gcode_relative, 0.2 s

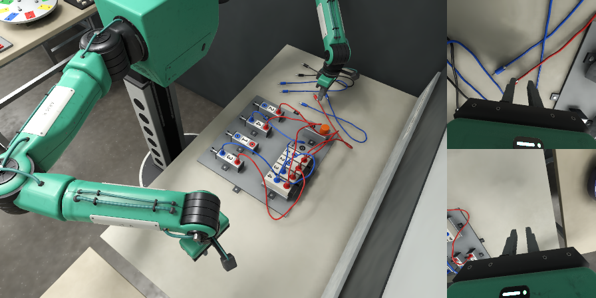R 566 -440 214, 1 1 -100, -12 -99 -1, 20. L 522 384 54, 0 0 -100, -1 -100 0, 26. Base. Camera 731 -589 956, -35 45 -82, 80 60 -1

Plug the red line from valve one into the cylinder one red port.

T2 G91 G1 X1.1 Y-1.9 Z4.2 A-0.1 B5.1 C-3.5 S25.9
